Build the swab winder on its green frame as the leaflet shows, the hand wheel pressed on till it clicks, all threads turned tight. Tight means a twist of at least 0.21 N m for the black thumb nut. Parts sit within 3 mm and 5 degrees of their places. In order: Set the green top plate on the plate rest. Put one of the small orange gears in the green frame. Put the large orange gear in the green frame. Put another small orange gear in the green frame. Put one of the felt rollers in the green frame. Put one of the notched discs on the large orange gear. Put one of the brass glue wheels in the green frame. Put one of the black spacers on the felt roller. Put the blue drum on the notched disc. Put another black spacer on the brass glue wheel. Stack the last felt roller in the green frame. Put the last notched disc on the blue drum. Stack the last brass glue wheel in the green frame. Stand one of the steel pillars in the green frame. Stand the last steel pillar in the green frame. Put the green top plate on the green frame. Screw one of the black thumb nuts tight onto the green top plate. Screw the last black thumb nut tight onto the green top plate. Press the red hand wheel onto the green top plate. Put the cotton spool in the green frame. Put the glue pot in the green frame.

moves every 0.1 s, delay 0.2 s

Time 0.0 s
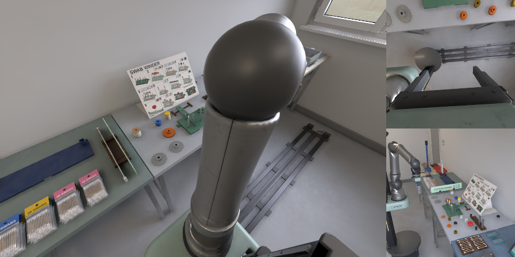C547 R560605363500600500578500563110e520522286

hold
B500497500
B500490500
B500480500
B500470500
B500461500
B500453500
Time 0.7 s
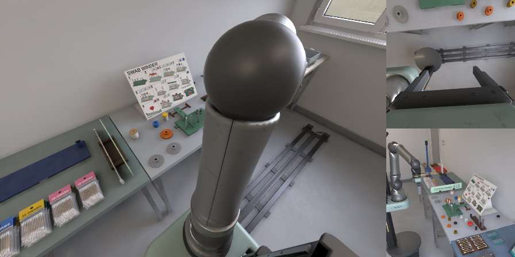C547 R560605363500600500578500563110e519522285

B500446500
B500440501
B500436501
B500434500
B500433500
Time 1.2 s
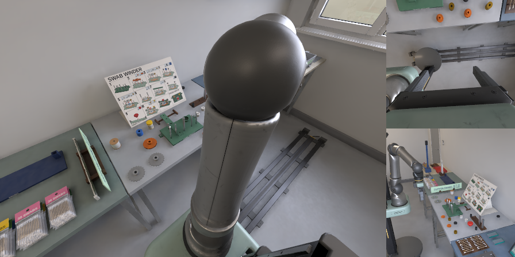C547 R560605363500600500578500563110e518522283

B500433500
B500434500
B500437500
B500442501
B500449501
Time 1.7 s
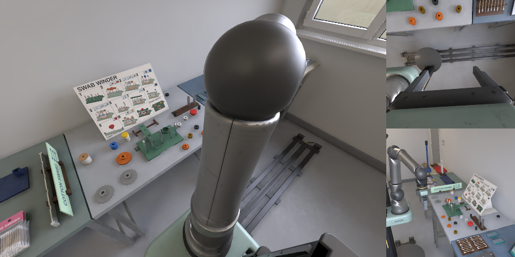C547 R560605363500600500578500563110e518522283

B500456500
B499464500
B499472500
B501482500
B501492500
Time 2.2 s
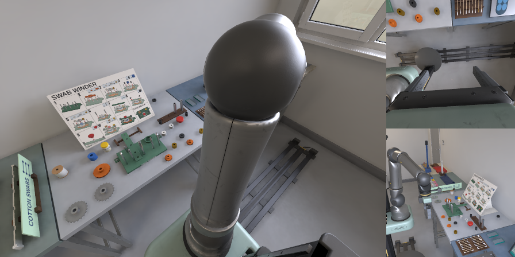C547 R560605363500600500578500563110e519522285

hold
hold
hold
hold
R490501499
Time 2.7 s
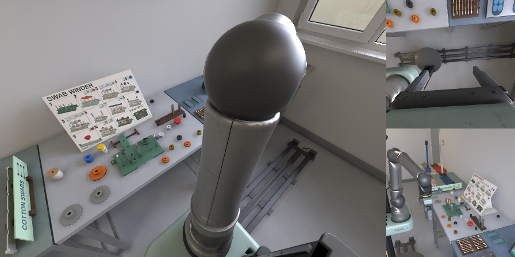C547 R560605363500600500578500563110e520522286

R478503498500500500470
R465505496
R455507495500501500500
R449507495
R448507495
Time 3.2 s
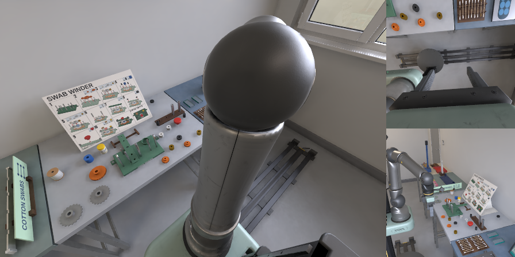C547 R549607362500600500578500563080e520522282

R448507495500501500500
R447507495
R447508495
R448507495
R448507495500501501500
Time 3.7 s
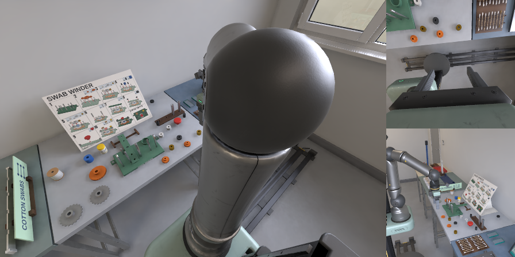C547 R520611360501600500579499562080e519521275

R447507495
R447508494
R448508494
R448507495500501501500
R447507495
